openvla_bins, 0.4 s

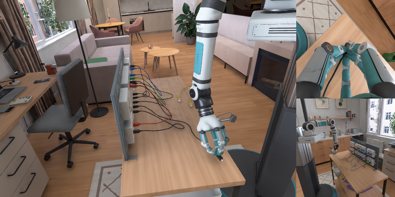R 277 213 721, 23 96 -14, -96 25 11, 10, tips 0 -12 145, 12 -4 145, 7 10 144, -7 12 146, -13 -6 145. Base. Camera 1410, -9 -87 -48

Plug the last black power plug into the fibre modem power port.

127 124 126 128 128 128 10 128 128 128 128 128 128 128 128 128 128 128 128 128 128 128 128 128 128
